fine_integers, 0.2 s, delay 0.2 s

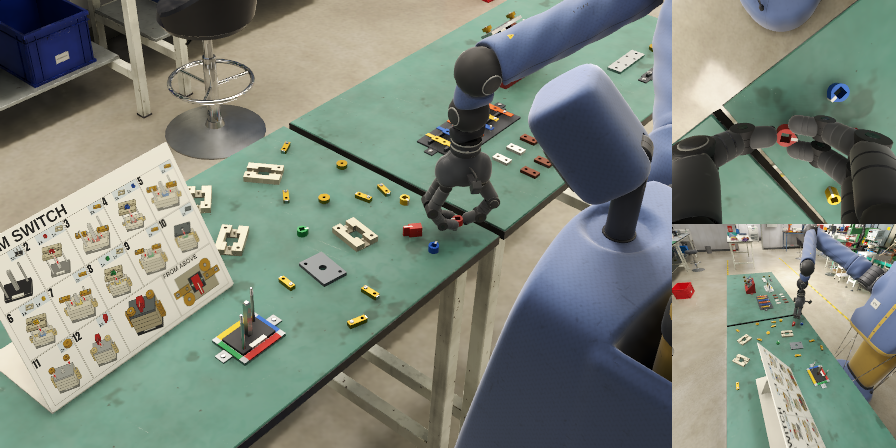R 545 -307 26, 0 0 -100, 58 82 0, 10, tips 0 -18 158, 15 14 160, -15 14 160. Base. Camera -404 939 1236, 57 -54 -62, -69 -72 0
54496,-30685,2555,9479,29949,-35,992,0,-1838,15800,1517,1391,16002,-1517,1417,15980,0,0,0

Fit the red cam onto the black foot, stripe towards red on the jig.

55163,-24933,9985,5025,30983,38,0,0,-1329,15612,1517,893,15810,-1517,922,15789,3,1,2
